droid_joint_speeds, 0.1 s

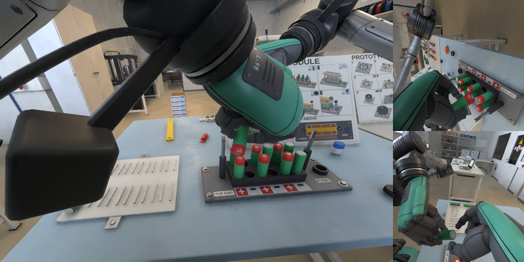R joints 121 31 -65 71 141 -93 -18, 509 -36 195, -50 23 -84, 10 97 21, 16, tips 15 25 124, 16 68 126, 6 43 74, -10 41 66, -21 39 60. L joints 135 35 -70 120 91 -74 -22, 469 -25 163, 71 8 -70, 10 97 21, 6, tips 15 -31 124, 15 -61 125, 7 -45 63, -10 -42 56, -22 -42 51. Torso joints 75. Base. Head 9 4. Camera 268 13 269, 89 15 -43, 14 -99 -6

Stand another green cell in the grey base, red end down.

[-0.09, 0.11, 0.01, 0.27, -0.01, 0.13, 0.05, 0.84, 0.000, 0.000, 0.000, 0.000, 0.000, 0.000, 0.000, 0.000, 0.000, 0.000, 0.000, 0.000, 0.000, 0.000, 0.000, 0.00, -0.01, 0.00, -0.01, 0.00, 0.00, 0.00, 1.00, 0.000, 0.000, 0.000, 0.000, 0.000, 0.000, 0.000, 0.000, 0.000, 0.000, 0.000, 0.000, 0.000, 0.000, 0.000, 0.000, 0.000, 0.000, 0.00, 0.00, 0.00]
